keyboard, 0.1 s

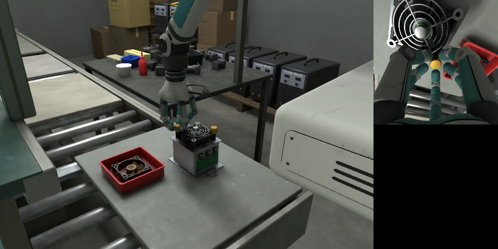R -35 422 852, 1 100 0, -99 1 -13, 29, tips 0 -22 146, 21 -7 147, 14 18 147, -13 18 147, -21 -6 147. Base. Camera 566, 0 44 90, 100 1 0

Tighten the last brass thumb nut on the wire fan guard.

> q12
